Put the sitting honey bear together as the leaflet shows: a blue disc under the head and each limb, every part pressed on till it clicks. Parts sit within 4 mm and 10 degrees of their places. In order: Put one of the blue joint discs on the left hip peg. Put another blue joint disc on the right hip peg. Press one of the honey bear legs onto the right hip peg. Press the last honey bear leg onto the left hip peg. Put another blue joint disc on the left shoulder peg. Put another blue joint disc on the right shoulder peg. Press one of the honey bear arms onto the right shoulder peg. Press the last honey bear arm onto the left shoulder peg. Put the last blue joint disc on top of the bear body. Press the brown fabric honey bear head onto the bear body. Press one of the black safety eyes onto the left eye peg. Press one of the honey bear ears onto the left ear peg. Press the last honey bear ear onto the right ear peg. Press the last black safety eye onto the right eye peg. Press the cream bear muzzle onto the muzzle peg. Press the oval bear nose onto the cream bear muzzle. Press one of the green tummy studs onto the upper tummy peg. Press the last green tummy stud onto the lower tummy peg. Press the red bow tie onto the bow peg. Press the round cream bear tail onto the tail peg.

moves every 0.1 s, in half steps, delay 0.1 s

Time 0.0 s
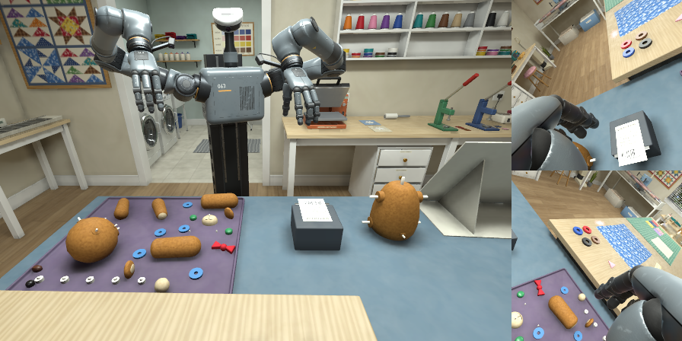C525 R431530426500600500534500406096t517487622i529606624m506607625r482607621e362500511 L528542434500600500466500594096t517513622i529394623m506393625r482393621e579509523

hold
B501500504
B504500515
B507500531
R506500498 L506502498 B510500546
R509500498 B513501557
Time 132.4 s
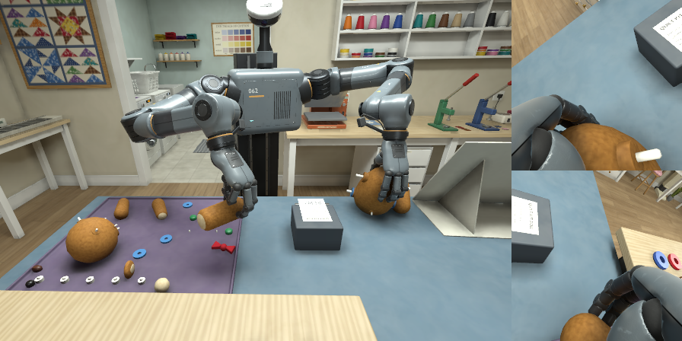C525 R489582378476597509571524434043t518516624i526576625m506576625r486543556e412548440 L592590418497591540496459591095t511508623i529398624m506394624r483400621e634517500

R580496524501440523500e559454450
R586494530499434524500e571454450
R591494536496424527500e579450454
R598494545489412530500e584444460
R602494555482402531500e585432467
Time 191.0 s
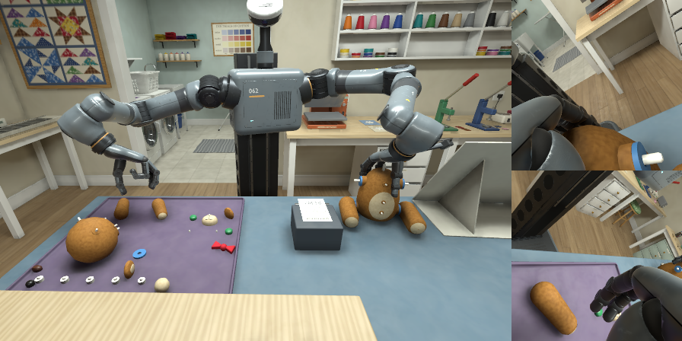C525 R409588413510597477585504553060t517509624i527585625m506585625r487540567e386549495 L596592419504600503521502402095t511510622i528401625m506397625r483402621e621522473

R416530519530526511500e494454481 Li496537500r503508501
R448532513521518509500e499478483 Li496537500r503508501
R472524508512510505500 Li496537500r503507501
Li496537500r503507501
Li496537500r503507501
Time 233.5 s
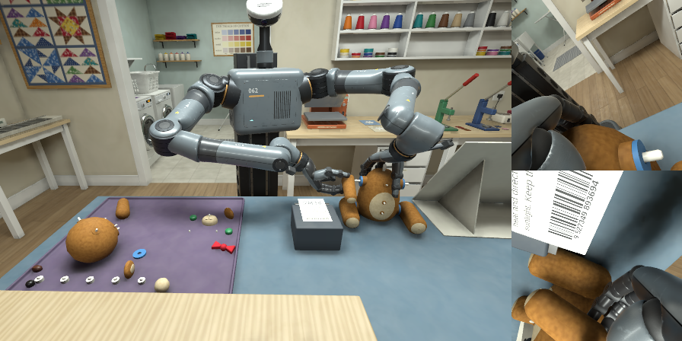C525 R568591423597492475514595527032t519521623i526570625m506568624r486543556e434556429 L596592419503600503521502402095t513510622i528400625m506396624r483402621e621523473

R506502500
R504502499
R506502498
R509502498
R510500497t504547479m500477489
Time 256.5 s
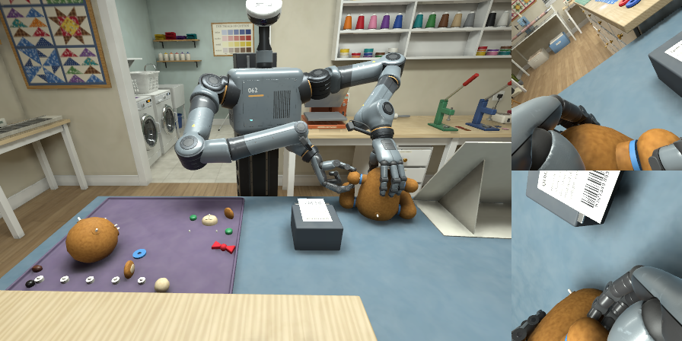C525 R575591428594501467488594468032t516521623i526570624m506569625r486543556e451568432 L592592420497600498495502600095t510508623i529399625m506394624r483400621e636514519

hold
R519500489
R524500488
R524500488
R524502488
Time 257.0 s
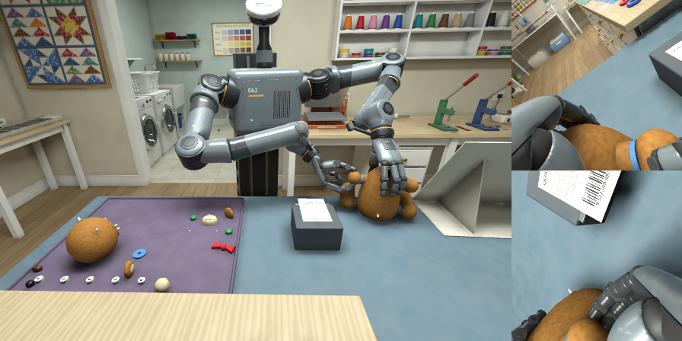C525 R575591428594501467488594468032t516521623i526570624m506569624r486543556e452568432 L592592420497600498494502600095t510508623i529399625m506394624r483400621e636514519

L494524505
R522500486 Lt509443498r500507501
hold
hold
hold
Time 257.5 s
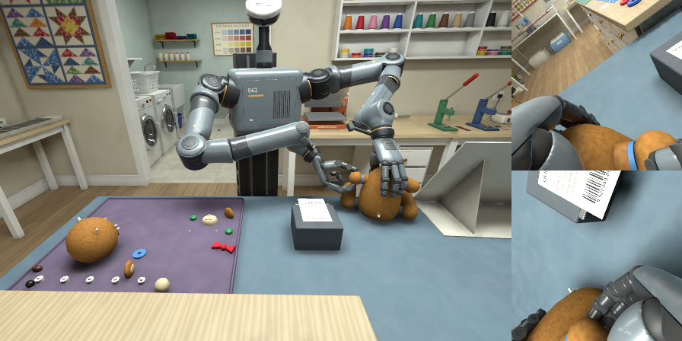C525 R576591428594501467488594468032t516521623i526570624m506569624r486543556e452569432 L593592420497600498494502600094t508507622i529399625m506394624r482398621e636514519

hold
R503502495
R500500494
R498500494
R490500495
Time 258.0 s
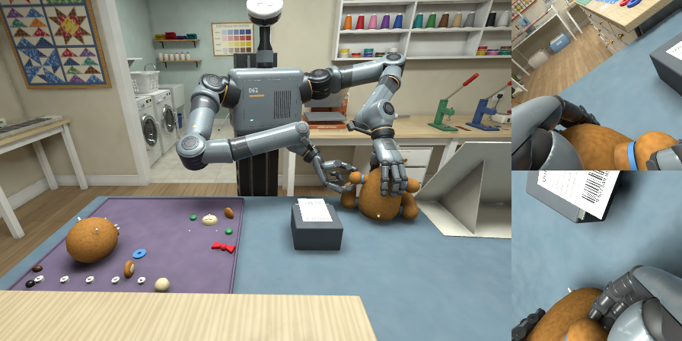C525 R576591428594501467488594467032t516521623i526570624m506569624r486543556e452569432 L593592420496600498494502600094t508507622i529398625m506393624r482398621e636514519

R492500496 L494522505
L495522504
hold
R495500494
R499500498500500500500 L495522504501502502500 B500500500
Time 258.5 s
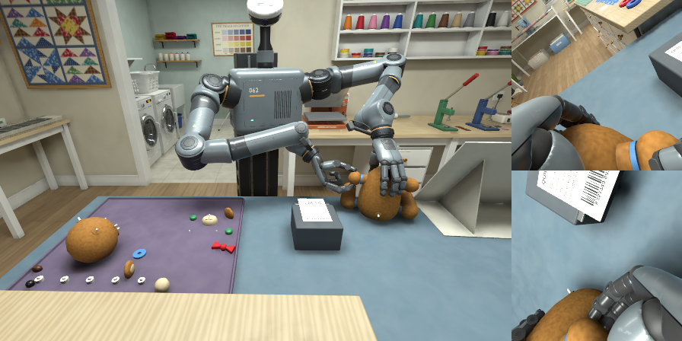C525 R575591428594500467488594467032t516521623i526570624m506569625r486543556e451569432 L592592420497600497495502600095t509507623i529399625m506394624r483398621e636514519

hold
hold
hold
R500500497
hold
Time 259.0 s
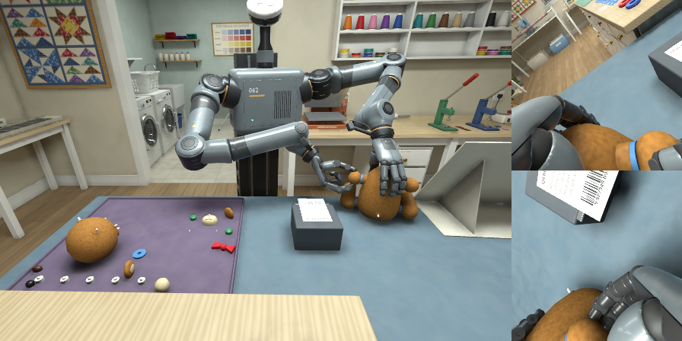C525 R575591429594500467488594467032t516521623i526570624m506569625r486543556e451569432 L592592420497600497495503600095t509507623i529399625m506394624r482398621e636514519

hold
hold
hold
hold
hold
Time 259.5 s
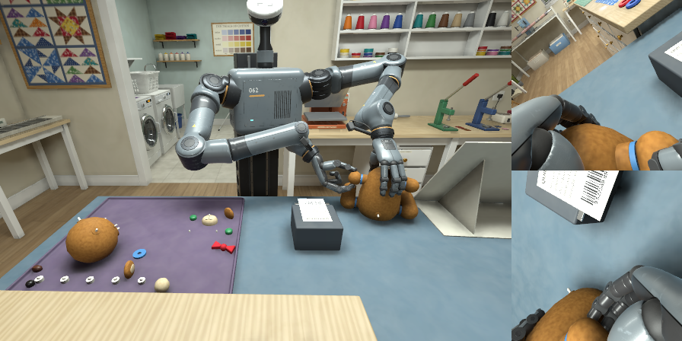C525 R575591428594500467488594467032t516521623i526570624m506569625r486543556e451569432 L592592420497600497495502600094t508507623i529399625m506394624r482398621e636514519

hold
hold
Rt503528492i499486497m500486495 L495520504
Rt500503500i500499500m500498500
Rt500499500i500501500m500501500
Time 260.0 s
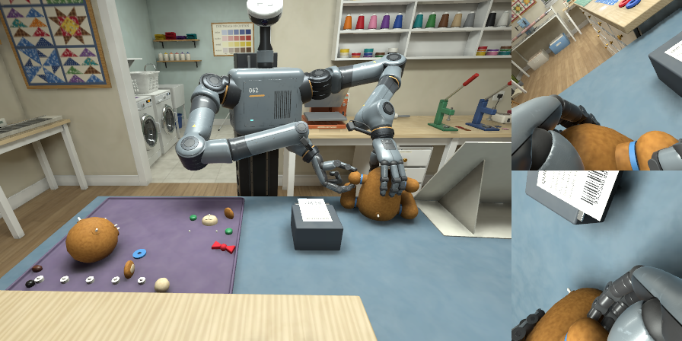C525 R575591428594500467488594467033t516521623i526570624m506569625r486543556e451569432 L592592420497600497495502600094t508507623i529399625m506394624r482398621e636514520

Rt500499500i500501500m500501500
Rt500499500i500502500m500502500
Rt500498500i500502500m500502500
Rt501493499i501508500m500508499r500499503
Rt501494500i501510500m500509499r500499505
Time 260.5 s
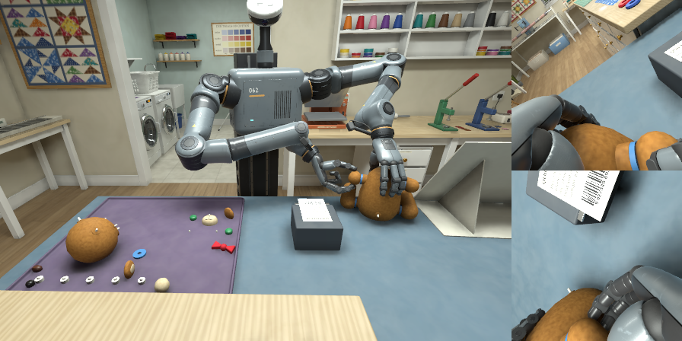C525 R575591428594500467488594467039t516518623i526574625m506573625r486543556e451569432 L592592420497600497495502600094t508507623i529399625m506394624r482398621e636514520

Rt501496500i501506500m500506499r500499505
Rt500500501i500501500m500502500r500499505
R490502501t500501500i500498500r500499505
R473502505r500499504
R460500508t500501500r500499503
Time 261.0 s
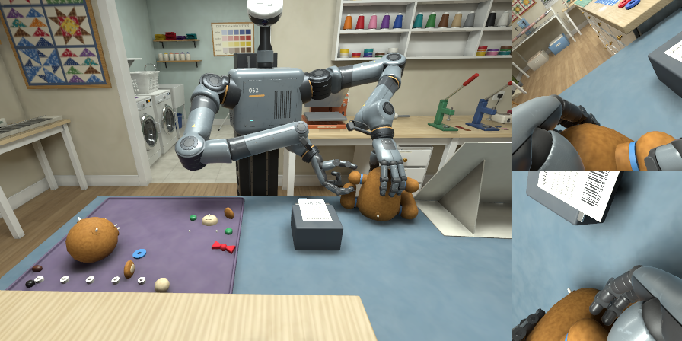C525 R574591429594500467488594467052t517513624i527581625m506580625r487541564e450569432 L592592420497600497496503600094t508507623i529399625m506394624r482398621e636514520

R458500509e463484497
R470500507e475478492
R487500500
R499502498
hold
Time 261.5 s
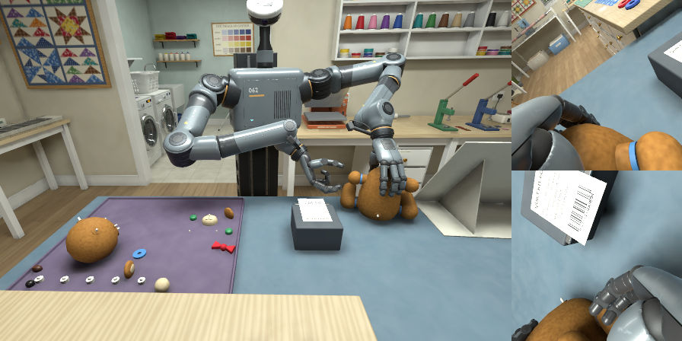C525 R566591431594500467488594467050t517513624i527580625m506580625r487540567e442566432 L592592420497600497496503600094t508507623i529399625m506394624r482398621e636514520

hold
hold
hold
R500502497
hold
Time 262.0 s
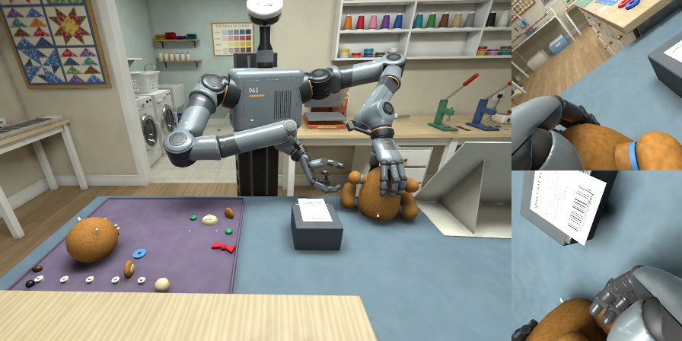C525 R566591431594500467488594467050t517513624i527580625m506580625r487540567e442566432 L592592420497600497496503600094t508507622i529399625m506394624r482398621e636514520

hold
hold
Rt500499500i500501500m500499500
Rt500494501i501507501m500491497
Rt500485501i502516501m500475483
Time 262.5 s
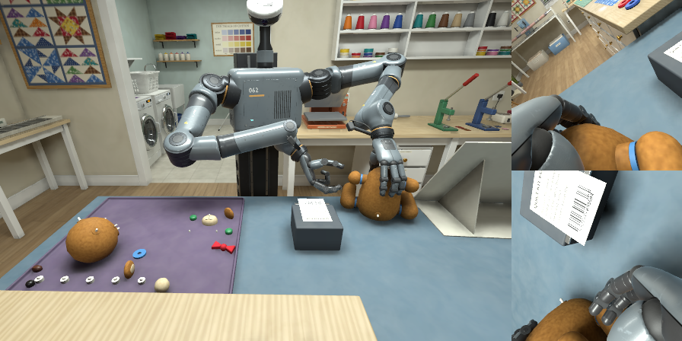C525 R566591431594500467488594467050t517513624i527580625m506580625r487540567e442566432 L592592420497600497496503600094t508507622i529399625m506394624r482398621e636514520

Rt500479499i502521499m500467464
Rt500480497i501517498m500475460
Ri501510498m500489469
Rm500499487
Rm500499494
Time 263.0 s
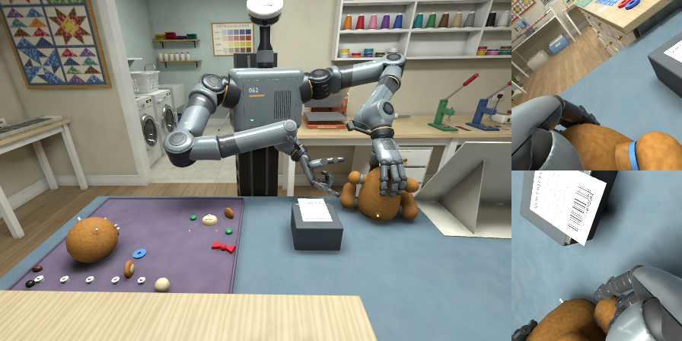C525 R566591431594500467488594467069t517489622i529605624m506544581r487540567e442566432 L592592420497600497496503600094t508507622i529399625m506394624r482398621e636514520

hold
Rm500499498
hold
R500500497t500505501i500499500
R485490497501500502500t500513502i499494501
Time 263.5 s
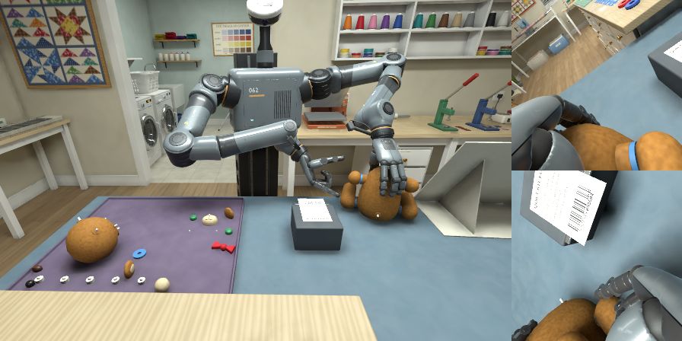C525 R566591431594500467488594467071t517487622i529606624m506544575r487540567e442566432 L592592420497600497496503600094t508507622i529399625m506394624r482398621e636514520

R459476495504502505500t500517499i499489501
R433464480511506509500t500515495i498485499 L495500504
R413458459516512515500t501513488i499487495e430432494 L495474504
R406460438518514519500t500511486i499488488e422420501 L497440500500486500500
R408464429520514517500t500503493i499489486e424420512 L497414500500468500500t505444497i498533502
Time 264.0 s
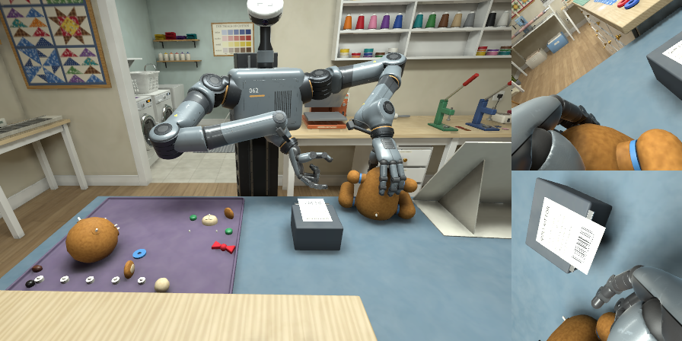C525 R552585426592510463480595475041t517508618i527588623m506544575r487540567e431556431 L592590420496600498496501600094t511507623i529398625m506394624r483399621e636513521

R419472432519512516500t500503495i500496493e435436519 L493430501500460500500
R434480438514510514500t500502498i500497495e453450519 L494462500500458500500e503508482
R445486442513508512500t501505498i500497500m500500499r500500499 L496484498501460502500e505534469
R440488435514510514500t500501499i500499498m500501500r500500501 L497490497501454502500e508540459
R425486424518512519500i500500499m500501500r500500501 L496490498500444500500
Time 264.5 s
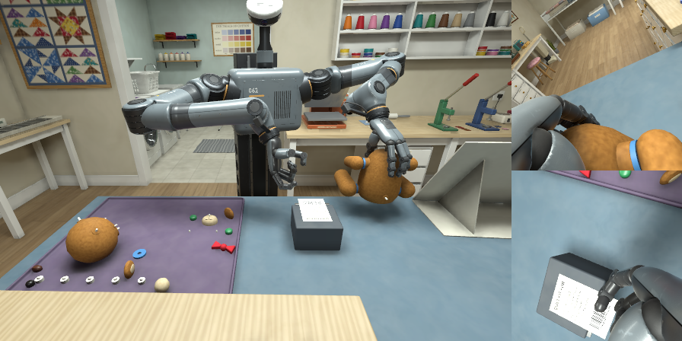C525 R531579409585529457464593493028t517516608i527577610m506544575r487540566e415540435 L591577420496600497461501592094t510507623i529398625m506394624r483399621e636514518

R413486419520514520500m500500501 L493490498500438500500t505444497i498533502
R409488417521514519500 L492492496500438500500
R406492420522516520500r500500499 L493496498502436499500e485520421
R404494424524516522500 L496496498502436499500
R402496431524516525500m500500499 L496498498502438499500e478512427
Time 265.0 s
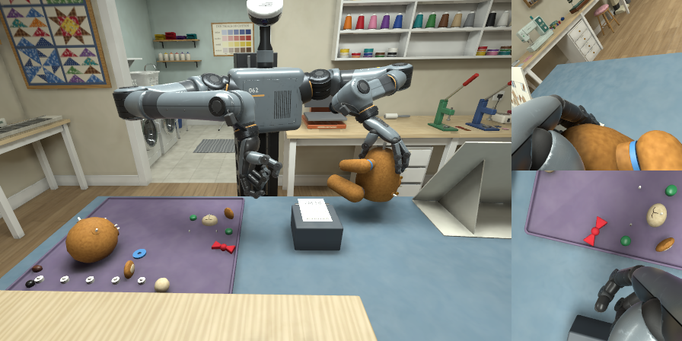C525 R507576387572553455449584517028t517516608i527577609m506544576r487540567e408531440 L590575419497600495417500555094t509507623i529398625m506394624r483399621e635522501

R397500435524518525500 L497500500502436499500e473498431
R392506444526518525500 L497506500503436500500t505444497i498533502e470480437
R387508454528518526500 L496512501501436502500e469468445
R386512465526520528500 L496528501500440500500e469470451
R386520476527520529500 L498554501502446499500e472488455
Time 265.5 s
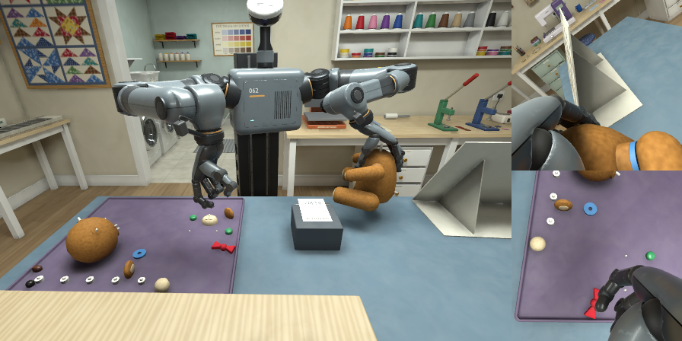C525 R477577371550578462437563545028t517516608i527577609m506544575r487540566e409528439 L589578419500600494400500497094t508507623i529399625m506394624r482398621e628520484

R385526488527520529500 L501562502503462500500e477498464
R385532498527520529500 L501558502501482502500e483498477
R387542509527520529500 L500540503
R391548517527520529500 L498514501500500500500
R402562520527518529500 L500510506
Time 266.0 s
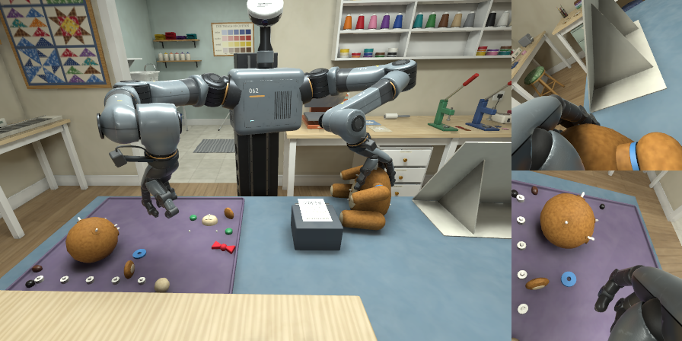C525 R445586369523595479435531570028t517516608i527577609m506544575r487540566e410528438 L589592418503600495405501468094t508507622i529399625m506393624r482398621e623519476

R419580519529518528500e523516481
R442580512522514523500
R467566507512508514500
R487546506504504507500
R496518501
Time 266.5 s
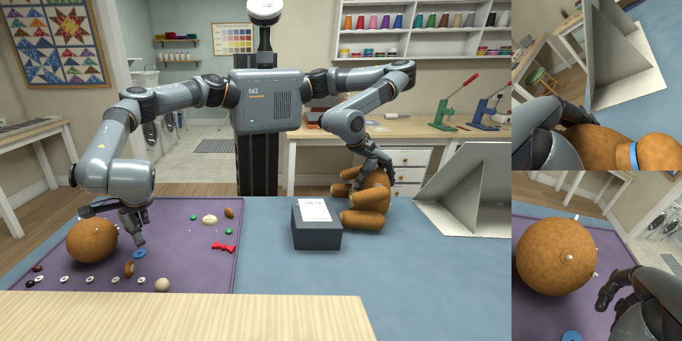C525 R424605374502600499443502582028t517516608i527577609m506544575r487540566e415533434 L589592418503600495405502468094t508507622i529399625m506393624r482398621e623519475

hold
hold
R501500502
hold
R504510505
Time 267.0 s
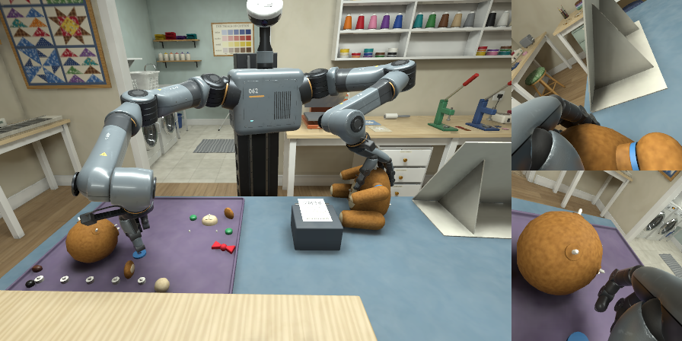C525 R423607375500600499443501582028t517516608i527577609m506544575r487540566e416535434 L589592419503600495405501468094t508507622i529399625m506393624r482398621e623519475

R505526512503500500500
R504540515
R504544507
R503538503
R500526500
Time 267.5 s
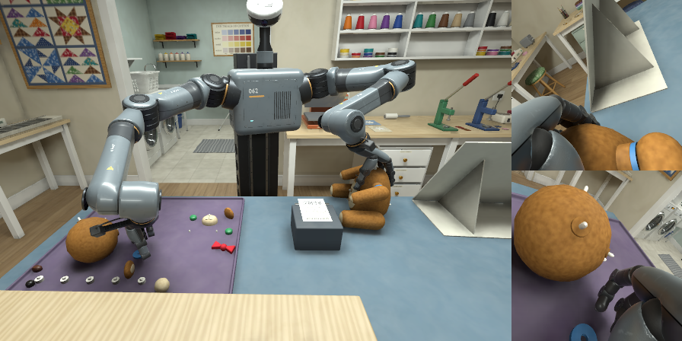C525 R424615377500600500443500582028t517516608i527577609m506544575r487540566e416538434 L589592419503600495405502468094t508507622i529399625m506393624r482398621e623519475

R500516500
hold
Lt508444498i498533502
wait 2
Rt500505500i500495500
hold
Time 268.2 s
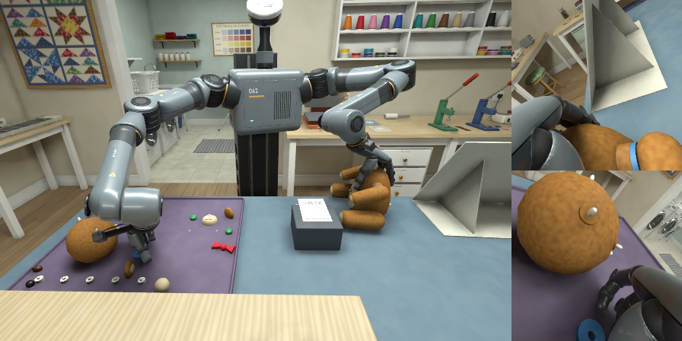C525 R424619377500600500443500582028t517516608i527577608m506544575r487540566e417540434 L589592419503600495405501468094t508507623i529399625m506393624r482398621e623519475

R502502499
Rt500503500i500496500
Ri500496500
Rt500502500i500496500
Rt500502500i500496500
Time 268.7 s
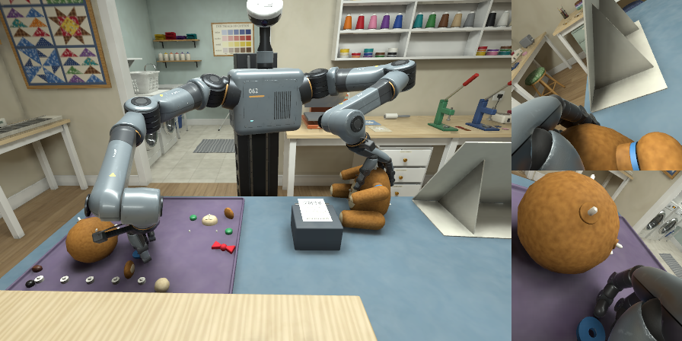C525 R424619377500600500443500582019t517522607i526570608m506544575r487540566e417540434 L589592419503600495405501468094t508507623i529399625m506393624r482398621e623519475

Rt500503500i500496500
R500502500t500503500i500496500
Rt500504500i500496500
Rt500502499i500498499
Ri500498499m500500498r500500498
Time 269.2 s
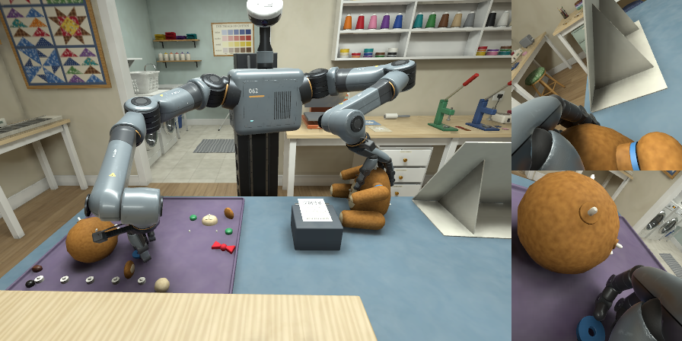C525 R424619377500600500443500582014t517524607i526566609m506544575r487540566e417540434 L589592419503600495405501468094t508507623i529399625m506393624r482398621e623519475

Rt501504499i500496499m500500497r500500497
Rm500500497
Rt501504499i500495498m500500497r500500497
Rt501505499i500494498m500500497
Ri500493497m500500497r500501498
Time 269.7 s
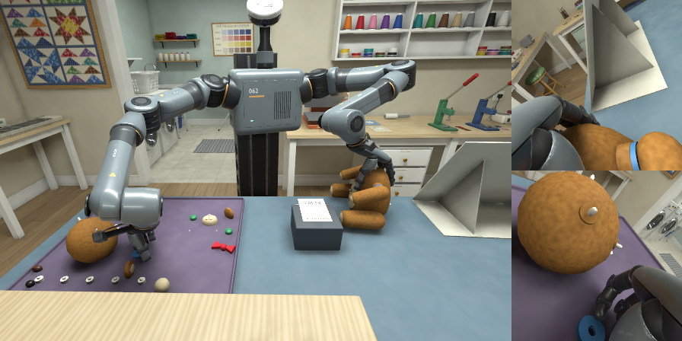C525 R424619377500600500443500582014t517525607i526566609m506544571r487540563e417540434 L589592419503600495405501468094t508507623i529399625m506393624r482398621e623519475

Rt501506498m500500497r500501498
Rt501507498i499491497r500501498
hold
Rt501508497i499490496m500500498r500501498
hold
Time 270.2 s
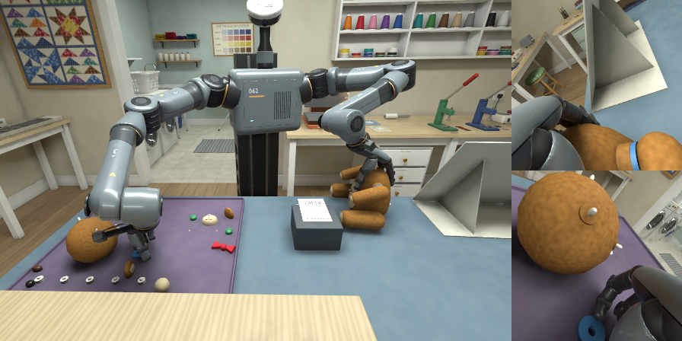C525 R424619377500600500443500582013t517525608i526566609m506544567r487541560e417540434 L589592419503600495405501468094t508507623i529399625m506393624r482398621e623519475

Rt502510496i499489495r500501498
Rm500501498
hold
L502498499500500500500
hold
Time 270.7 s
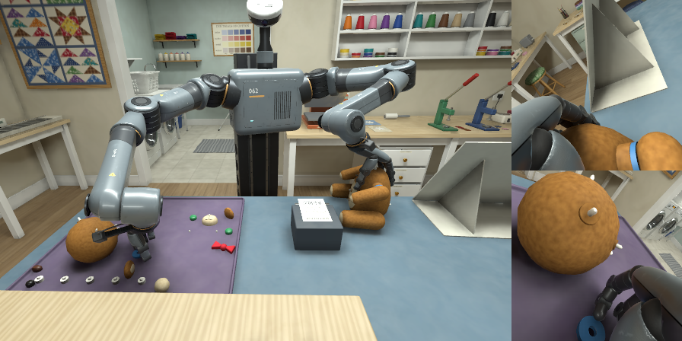C525 R424619377500600500443500582013t516525608i526566609m506545564r486543558e417540434 L589592419503600495405502468094t508507623i529399625m506393624r482398621e623519475

hold
R501502502 L500498500
L500496500
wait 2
R500502500
hold
L500500500t503472503i499516503m500511501r500504501
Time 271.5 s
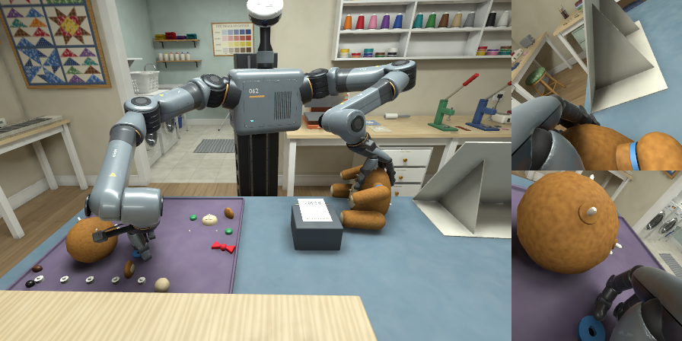C525 R424619377500600500443500582013t516526608i526566609m506545564r486543558e417540434 L589591419503600495405502468094t508507623i529399625m506393624r482398621e623519476

Lt500501500i500501500m500501500r500500501
Li500499500m500499500r500499500
Lt500501500i500499500m500498500r500498500
Lt500500499i500498500m500498499r500498500
Lt500501499i500498499m500497498r500497500
Lt503510496i501490495m500493496r499490496
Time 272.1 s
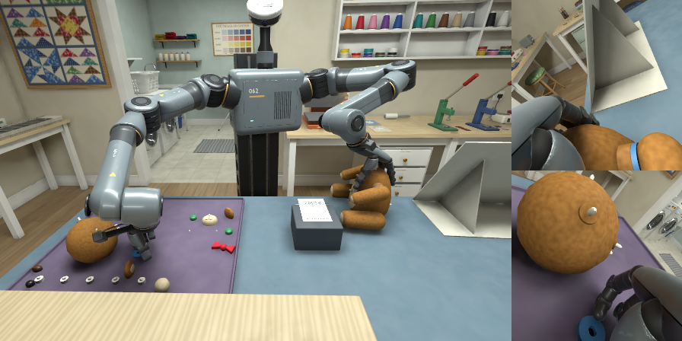C525 R424619377500600500443500582013t516526608i526566609m506545564r486543558e417540434 L589591419503600495405501468096t508511621i529395624m506391623r482395621e623519476

Rt504510496i499488494m500500499r500500499 Lt507518493i502483490m500488493r499486492
Lt509523489i503478485m500487491r498484490
Lt506513493i502484488r499490493
Lt502504497i501493493m500496497r499494496
Lt500498500i500501500
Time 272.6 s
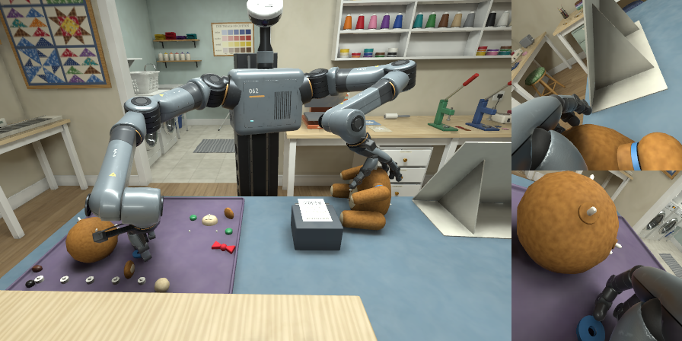C525 R424619377500600500443500582013t516526608i526566609m506545563r486543557e417540434 L589591419503600495405501468096t517533611i531375611m506376614r480378611e623519476

Lt500498501i500503502
hold
hold
hold
L498490501e498486501
L498470501501500502500e495460504
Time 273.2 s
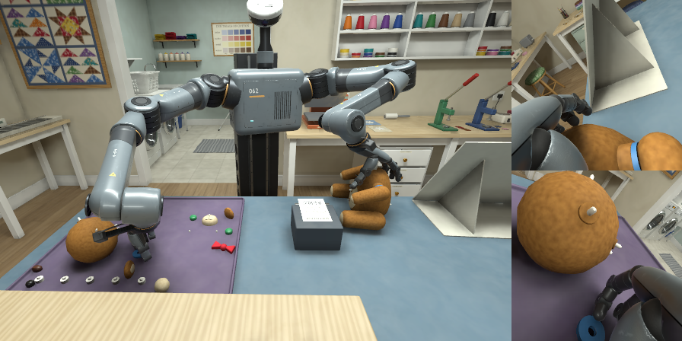C525 R424619377500600500443500582013t516526608i526566609m506545563r486543557e417540434 L589591419503600495405501468096t517531612i531377612m506376614r480376610e623519476

R503488500 L498438501e496446511
R507462502500502500500 L498406501e497444518
R528440508500512500500 L503400500500508500500
R564432517500526500500e503470495 L508416501500524500500
R592434525500534500500e514460486 L514446501502538499500
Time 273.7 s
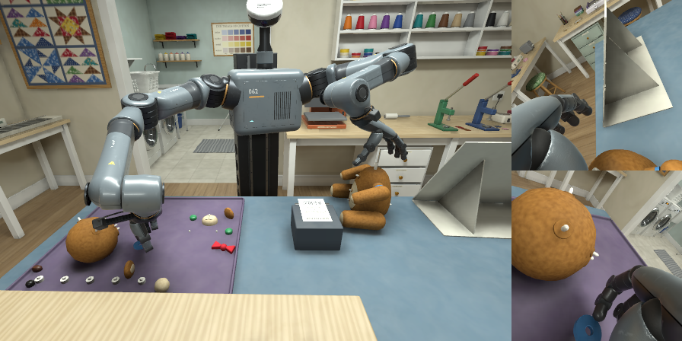C525 R429610378500600500449500586013t517526608i526565609m506545563r486543557e416537434 L589571419502600495404501473096t517531612i531377612m506376614r480376610e622507480

R604444527500536500500e518460484 L517476501502552499500
R611450529502536499500 L516494500502562499500
R612456530502534499500 L514500501502564499500
R611458532502532499500t503511496 L513498500502564499500
R611460532502532499500 L511498501502564499500
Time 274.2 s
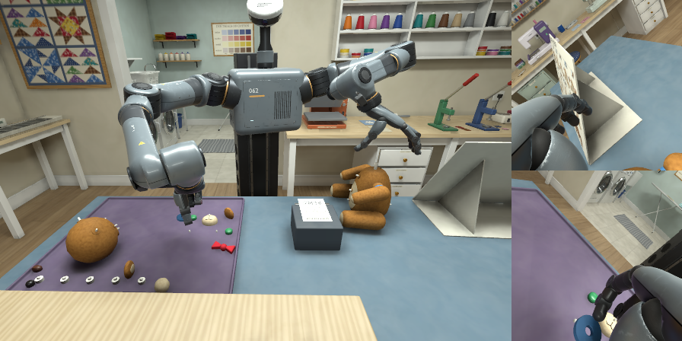C525 R458595386499600500479500598013t517525608i526565609m506545563r486543557e420530431 L594566419501600496403502526096t517531612i531377612m506376614r480376610e629504493

R615462531502532499500e530484483 L513498502502564499500
R614466529502532499500e534484482 L513500502502562499500
R615466531500532497500e531494484 L511500501500564500500
R615468531500532497500 L511500501501564502500
R615466531500532497500 L511498501501564502500
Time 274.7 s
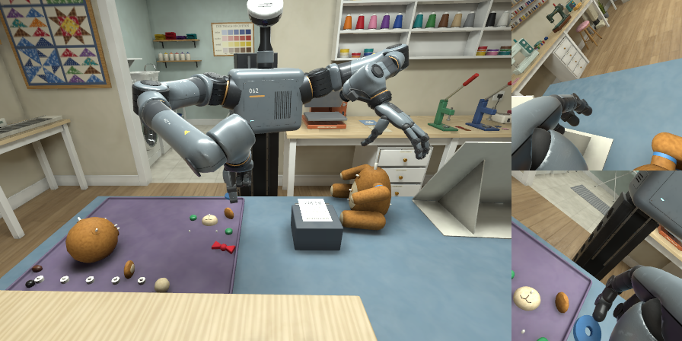C525 R489585394500600500509500600013t517525609i526564609m506545563r486543557e428528426 L597565419500600498436501577096t517531612i531377612m506376614r480376610e634506512

R615468531499530498500 L511500501500562500500
R617470532500530500500 L511500501501562502500
R619472532500532497500 L511500501501564504500
R620474530500532497500 L516502500500554518500
R618474531500532497500 L520502502500536540500
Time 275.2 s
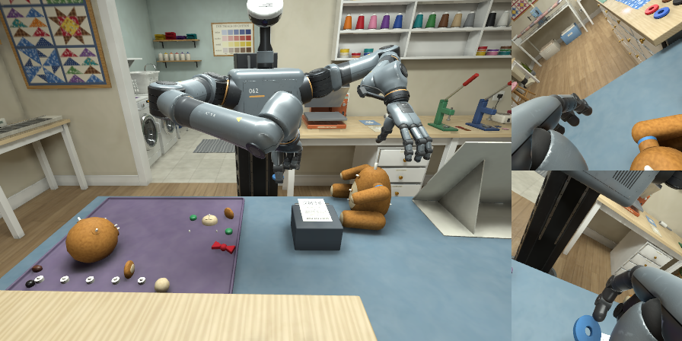C525 R521576402499600500538500593013t517525609i526564608m506545563r486543557e441528422 L599565419497600500492499600096t517531612i531377612m506376614r480376610e634506527

R618474531499532498500 L520502502500518555500
R618476531499532498500 L518502500502508564500
R621478531500534497500 L518504500503502566500
R620480530500534497500 L517506499505500564500
R597486525497528497500 L513504500503502553500
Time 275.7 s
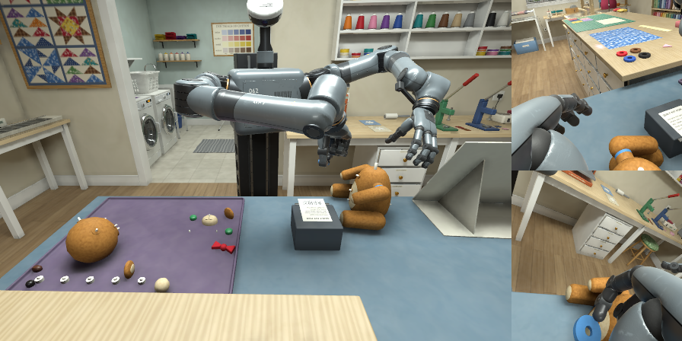C525 R553570410499600501564500577013t517525609i526564608m506545563r486543557e459526419 L603566420447584504506498600096t517531612i531377612m506376614r480376610e633506530

R558492516497516497500 L507502499502502533500
R529496507500510497500 L500500500501500517500
R518498506500508497500 L497500500502500512500
R518498506499506498500 L500500500502500512500
R522498505499506498500 L503502500502500512500
